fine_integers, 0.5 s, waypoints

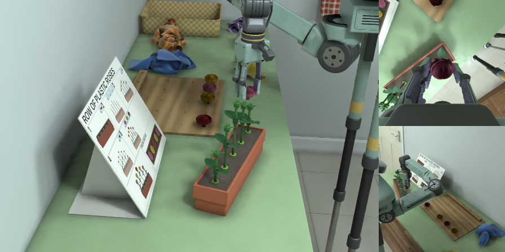R 516 240 201, 0 0 -100, -80 -60 0, 46. Base. Camera 603 1711 806, 5 -89 -44, -100 -7 3
51632,23953,20063,-28063,14086,-35,4647,0,0,0

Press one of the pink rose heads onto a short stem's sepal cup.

50792,25090,19617,-28061,14073,-14,3693,-92,-6,-4
